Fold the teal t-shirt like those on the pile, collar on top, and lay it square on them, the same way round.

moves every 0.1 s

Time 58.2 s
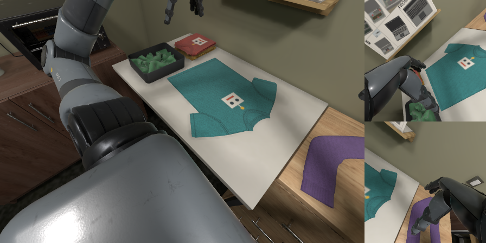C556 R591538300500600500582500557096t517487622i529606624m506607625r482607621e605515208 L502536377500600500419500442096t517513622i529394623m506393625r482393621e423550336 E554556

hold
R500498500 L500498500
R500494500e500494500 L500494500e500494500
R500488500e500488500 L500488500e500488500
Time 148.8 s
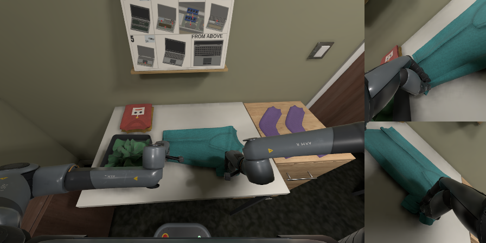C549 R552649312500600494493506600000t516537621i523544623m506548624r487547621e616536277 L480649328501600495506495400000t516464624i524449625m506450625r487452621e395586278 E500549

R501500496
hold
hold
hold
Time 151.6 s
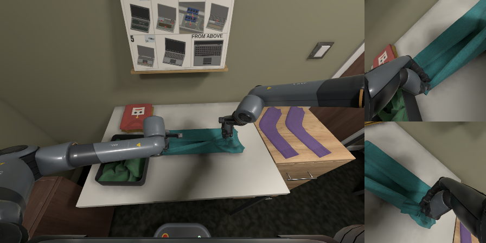C549 R552630344500596473497527596000t516537621i523545623m506548624r487547621e607525286 L479641337501596473503473404000t516463624i524449625m506450625r487452621e397579286 E500549

R499511516497500500500 L500503506496500500500
R500510514496500500500 L500503505496500500500
R500510512496500500500 L499503505497500500500
R500510511497500500500 L500503505497500499500
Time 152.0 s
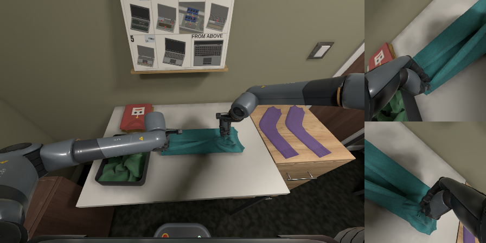C549 R551636350501594466497534594000t516537621i523545623m506548624r487547621e603530291 L479643339501594467503467406000t516463624i524449625m506450625r487452621e399578288 E500549

R500510510497500500500 L500504504496500500500
R499510509497500500500 L500504503496500500500
R500510508497500500500 L500504503497500500500
R500510507498500500500 L499504503498500500500
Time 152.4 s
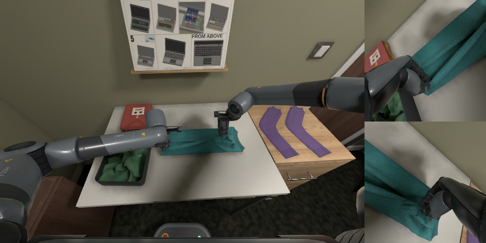C549 R551640354500592462497538592000t516537621i523545623m506548624r487547621e601534295 L479644340501593462503462408000t516463624i524449625m506450625r487452621e401579289 E500549

R500509506498500499500 L499504502497500500500
R499508505498500500500 L500504502
R499507504498500500500 L500503502498500500500
R500506503 L500503501
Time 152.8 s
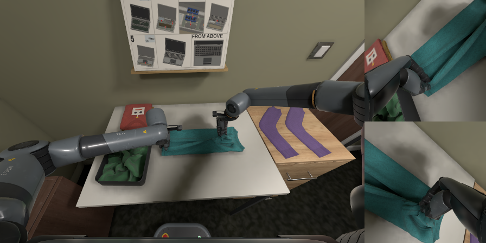C549 R551644356501591459497541591000t516537621i523545623m506548624r487547621e598538297 L479646341501591458503458409000t516463624i524449625m506450625r487452621e402579290 E500549

L500501501499501500500
R500501500500500500500
L500499500500500500500
L500500499
hold
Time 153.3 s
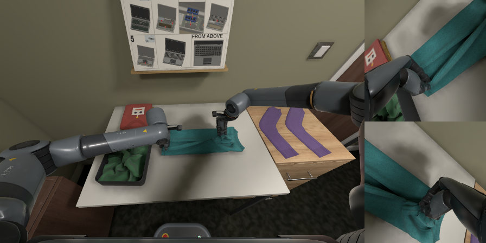C549 R551644357501591458497542591000t516537621i523545623m506548624r487547621e598539298 L479646341501591458502458409000t516463624i524449625m506450625r487452621e403579290 E500549

hold
R501502501 L499502500
R500504501 L499503500
R500505500 L500504500
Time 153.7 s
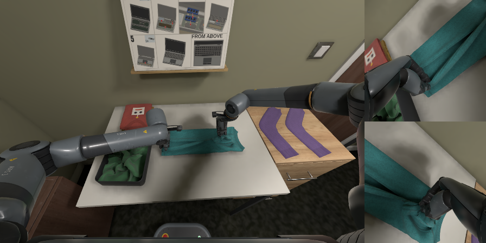C549 R551645357501591458497542591000t516537621i523545623m506548624r487547621e597540298 L479647342501591458502458409000t516463624i524449625m506450625r487452621e402580290 E500549

R500505500 L500505500
R500506501 L500505500
R500506501 L500504500
R500504501 L500504500
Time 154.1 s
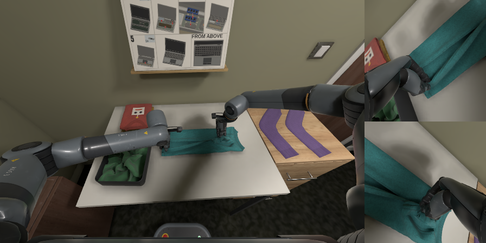C549 R551648357501591458497542591000t516537621i523545623m506548624r487547621e597541299 L479649342501591458502458409000t516463624i524449625m506450625r487452621e403580290 E500549

R500503500 L500503499
hold
hold
hold
R500500500502500500500t505527488i499485492m500490495r500501500 L500500500502500500500t506465483i498521490m500510495r500499500
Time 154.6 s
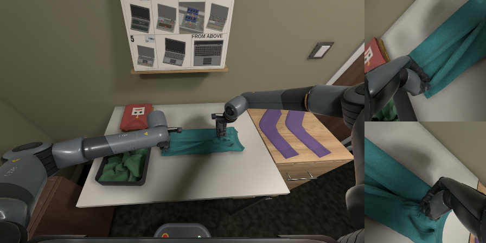C549 R551648357501591458497542591000t516537621i523545623m506548624r487547621e597542299 L479650341501591458502458409000t516463624i524449625m506450625r487452621e403581290 E500549

R500499500505500500500t503514495i500501500m500501498r499508500 L500500500505500500500t503480491i499507496m500500497r499491501
R501499500506500500500t501495501i502518503m500510499r499516501 L500500500507500500500t501503499i501489500m500486500r498480502
R500499501507500500500t500485502i502524501m500521500r498524502e500490499 L500499500507500500500t501514500i502481500m500481500r498479500
R500499502507500500500t500480503i502522500m500520500r499516500 L500499502507500500500t501518501i502482500m500482500
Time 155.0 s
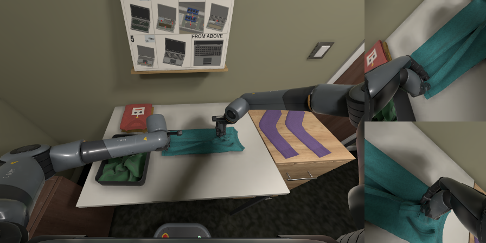C549 R551648358501594466497534594009t517534622i525559625m506558624r486563622e597539298 L479650342501594466502466406010t517466623i525440625m506438625r486435622e402581288 E500549

R500499502507500500500t500487502 L500499503507500500500i501487500m500490500
R501499502507500500500t500496500i500504500m500505500 L500499502507500500500t500505500i500495500
R500499502507500500500r500501499 L500499502507500500500i500499500e497499498
R500499503508500500500m500499500 L500500502507500500500t500499500
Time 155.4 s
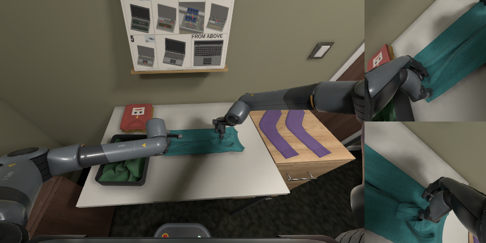C549 R552648359501597475497525597033t517522624i526571625m506572624r485571621e597536298 L479650343501597475502475403034t517478623i526428625m506428624r485429621e400582287 E500549

R500499504508500500500 L500499503508500500500
R499499504508500500500 L500500503508500500500m500501500
R499499504508500500500 L500499505508500500500
R500499504507500501500 L500499505507500500500
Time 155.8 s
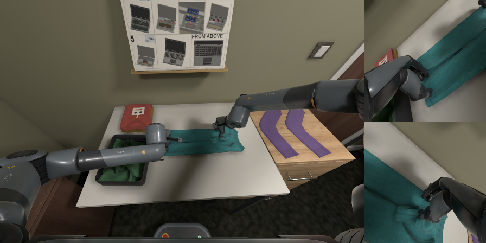C549 R551648361500599489497511599032t517523623i526571625m506571624r485571621e597535298 L479649346501599488502488401032t517478624i526428625m506429624r485429621e399583285 E500549

R500499506506500501500 L500499505507500500500
R500500507506500500500 L500499506507500501500
R500500509506500500500 L500499508506500501500
R500499510506500500500 L500499509506500500500
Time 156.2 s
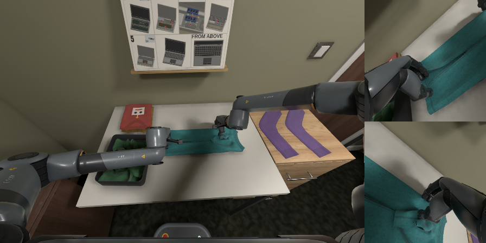C549 R551648364500600497497503600032t517523623i526571625m506571624r485571621e598536298 L479649348500600497502497400032t517477624i526429625m506429624r485429621e400584284 E500549

R500498511506500500500 L500499509506500500500
R499498509506500500500 L500499508506500500500
R500498508506500500500 L500498507506500500500
R500497506504500500500 L500497506504500500500
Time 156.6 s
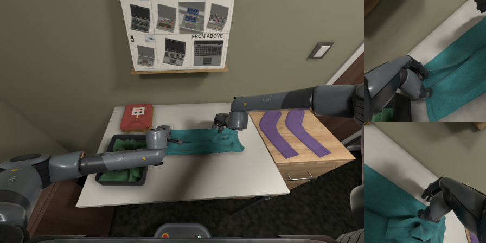C549 R551647369500600506497494600032t517523623i526571625m506571624r485571621e598539297 L479648352500600506502506400032t517477624i526429625m506429624r485429621e400585284 E500549

R500495505503500500500 L500495506502501500500
R500491504 L499491506e498493504
R500487504 L499487505500501500500e497491505
R499483503e498486500 L500483504e497491504
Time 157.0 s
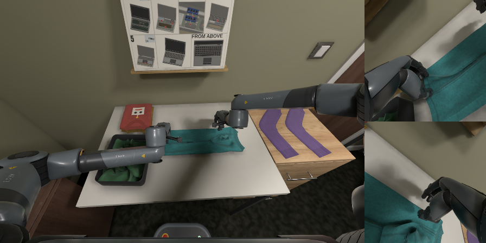C549 R551643371499600510497490599032t517523623i526571625m506571624r485571621e599537297 L479645355500600509501509400032t517477624i526429625m506429624r485429621e399583285 E500549

R499482502e499485499 L499482503500501500500e496491503
R500481502 L499481503
R500483501 L500482502500501500500
R500489500 L500488501500501500500
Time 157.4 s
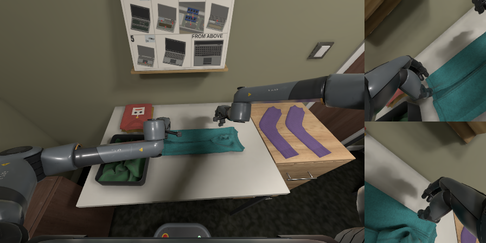C549 R551635372499600510497490599032t517523623i526571625m506571624r485571621e599531296 L479637357500600509500509400032t517477624i526429625m506429624r485429621e398579286 E500549

hold
R500500500
hold
R500500499
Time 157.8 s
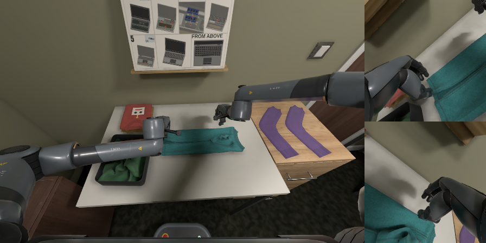C549 R551634372500600509497491600032t517523623i526571625m506571624r485571621e599531295 L479636357500600509499509400032t517477624i526429625m506429624r485429621e398579286 E500549

R502500496499500500500
R504500492
R506500489499500500500
R507500488
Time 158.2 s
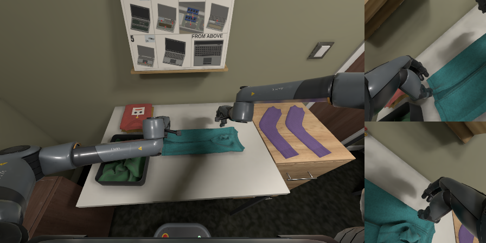C549 R553635369500600508497492600032t517523623i526571625m506571624r485571621e601530293 L479636357500600509499509400032t517477624i526429625m506429624r485429621e398579286 E500549

R507500486498500500500
R508500485
R508500484498500500500
R509500483 L500500500
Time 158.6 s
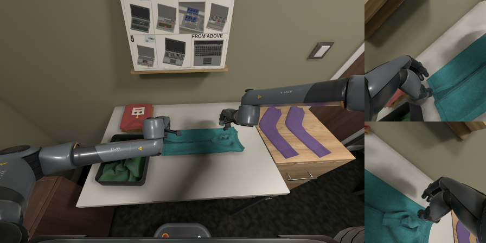C549 R556635363499600506497494600032t517523623i526571625m506571624r485571621e605529289 L479636357500600509499509400032t517477624i526429625m506429624r485429621e398579286 E500549

R509500483498500500500
R509500483498500500500
R508500484498500500500
R508500484498500500500
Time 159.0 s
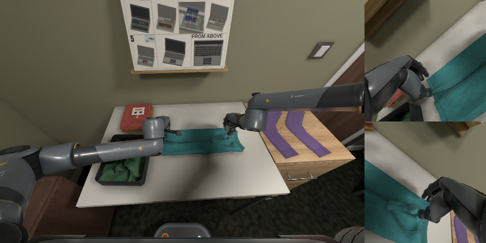C549 R560634356499600503497497600032t517523623i526571625m506571624r485571621e609527284 L479636357500600509499509400032t517477624i526429625m506429624r485429621e398579286 E500549

R507500485498500500500
R507501487
R506501489499500500500
R504500491498500500500
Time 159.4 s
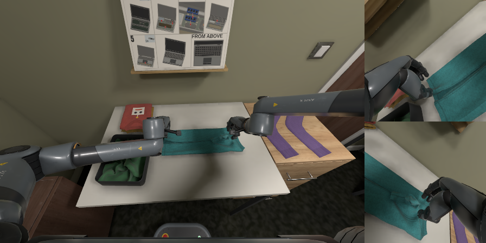C549 R562635350499600502497498600032t517523623i526571625m506571624r485571621e612527280 L479636357500600509499509400032t517477624i526429625m506429624r485429621e398579286 E500549

R502500495
R501500498
hold
hold
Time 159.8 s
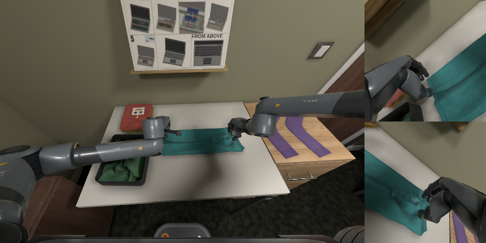C549 R563635348499600500497500600032t517523623i526571625m506571624r485571621e613526279 L479636357500600509499509400032t517477624i526429625m506429624r485429621e398579286 E500549

R496504495499500499500
R492507491498499499500
R490509489497498500500
R490509490496498500500
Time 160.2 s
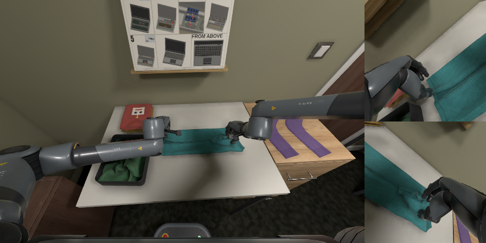C549 R560638344500600497495503600032t517523623i526571625m506571624r485571621e612527281 L479636357500600509499509400032t517477624i526429625m506429624r485429621e398579286 E500549

R491509491496498500500
R491509491497498500500e494500508
R492509492497499500500
R492508494496499499500
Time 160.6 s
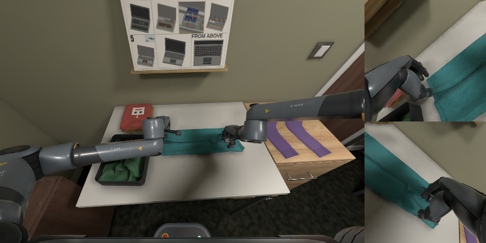C549 R556641341500600492493508599032t517523623i526571625m506571624r485571621e609528284 L479636357500600509499509400032t517477624i526429625m506429624r485429621e398579286 E500549

R493508496496498499500
R494508498497498500500
R495509499497499500500
R496509500497499500500
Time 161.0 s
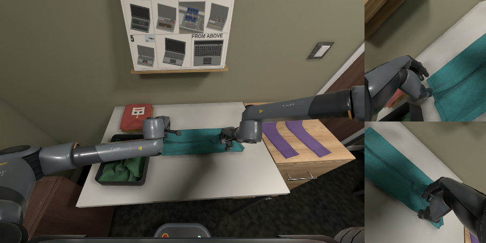C549 R554645340501599486491514599032t517523623i526571625m506571624r485571621e607529288 L479636357500600509499509400032t517477624i526429625m506429624r485429621e398579286 E500549

R496509501
R496509502499500500500
R497508502498500500500
R498505503
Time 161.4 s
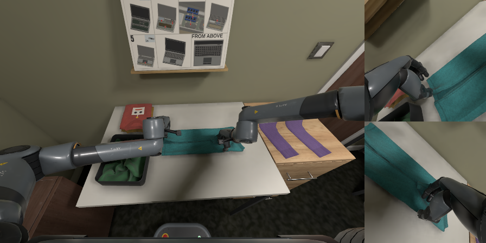C549 R552649340501599483490517598032t517523623i526571625m506571624r485571621e604531291 L479636357500600509499509400032t517477624i526429625m506429624r485429621e398579286 E500549

R498502503
R498501505500500500500
R498500507
R498500508
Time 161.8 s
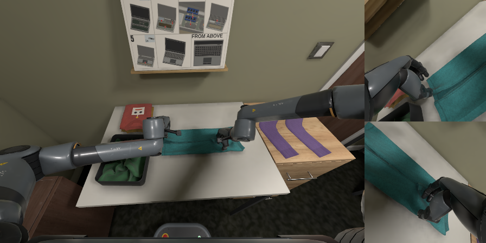C549 R551649342501599483490517598032t517523623i526571625m506571624r485571621e603532293 L479636357500600509499509400032t517477624i526429625m506429624r485429621e398579286 E500549

R499500510
R499500511
R499499512
R499499513
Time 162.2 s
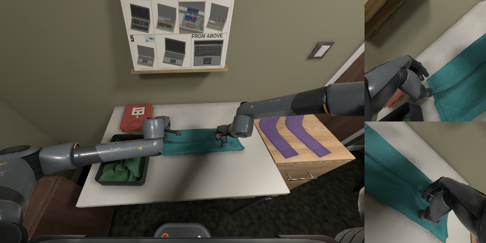C549 R551649348502599483490517598032t517523623i526571625m506571624r485571621e601532294 L479636357500600509499509400032t517477624i526429625m506429624r485429621e398579286 E500549

R499500514
R499500513
R499500513
R499499513
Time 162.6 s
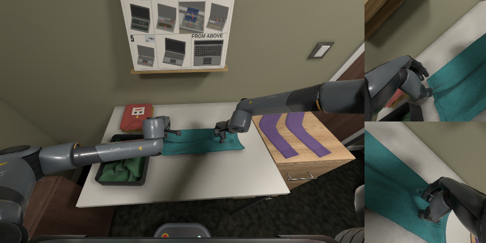C549 R551649354502599483490517598032t517523623i526571625m506571624r485571621e598533297 L479636357500600509499509400032t517477624i526429625m506429624r485429621e398579286 E500549

R499499512
R499500512
R499500512
R498500513e494503505
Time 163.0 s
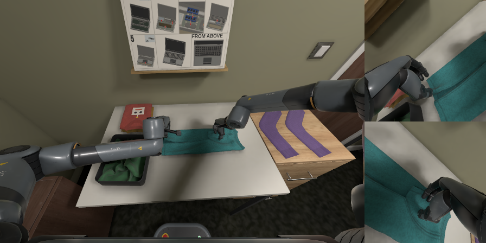C549 R550649359502599483490517598032t517523623i526571625m506571624r485571621e596535298 L479636357500600509499509400032t517477624i526429625m506429624r485429621e398579286 E500549

R498500514e493501505
R499500513
R499499513 L500500500
R499499513
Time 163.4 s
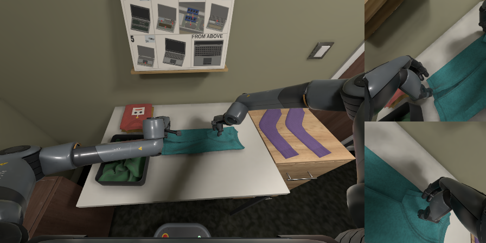C549 R550650365502599483490517598032t517523623i526571625m506571624r485571621e594537300 L479636357500600509499509400032t517477624i526429625m506429624r485429621e398579286 E500549

R499500511
R499500510
R499500509
R499499508
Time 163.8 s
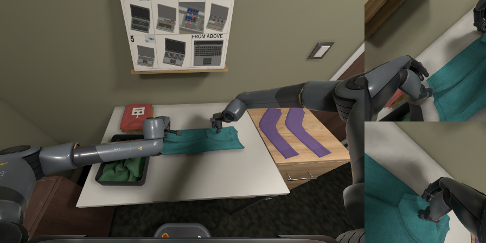C549 R549650369502599483490517598032t517523623i526571625m506571624r485571621e593539301 L479636357500600509499509400032t517477624i526429625m506429624r485429621e398579286 E500549

R499497507501500500500
R499495505
R500491505501500500500
R500487504502500500500
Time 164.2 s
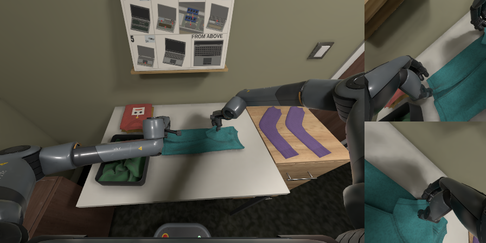C549 R549647372502599484490516598032t517523623i526571625m506571624r485571621e592539302 L479636357500600509499509400032t517477624i526429625m506429624r485429621e398579286 E500549

R499485503
R500484503
R500483503501500501500
R500484502
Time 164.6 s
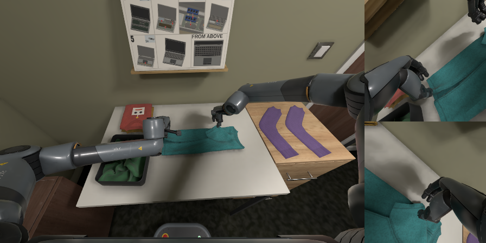C549 R549640373501599486490514599032t517523623i526571625m506571624r485571621e594535300 L479636357500600509499509400032t517477624i526429625m506429624r485429621e398579286 E500549

R500491501
R500497500
hold
hold
R501500496501500500500
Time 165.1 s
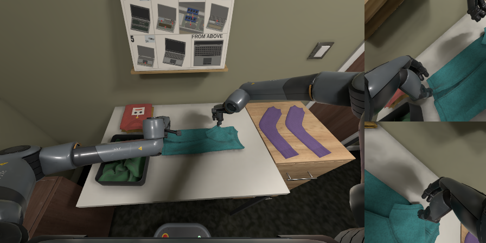C549 R549638373501599486490514599032t517523623i526571625m506571624r485571621e595534299 L479636357500600509499509400032t517477624i526429625m506429624r485429621e398579286 E500549

R504500492502501500500
R506501490503501500500
R507501488503501500500
R507502487503502500500e504491495
